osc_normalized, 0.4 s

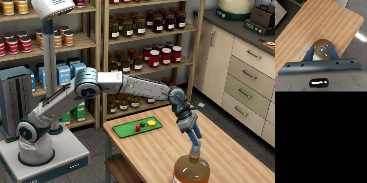R 533 529 1130, 46 31 -84, 54 -84 -1, 46. Base. Camera 1416 -492 2107, -69 53 -50, 58 81 6

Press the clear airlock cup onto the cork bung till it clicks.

[0.001, 0.001, 0.020, 0.000, 0.000, 0.000, 0.17, 0.000, 0.000, 0.000]
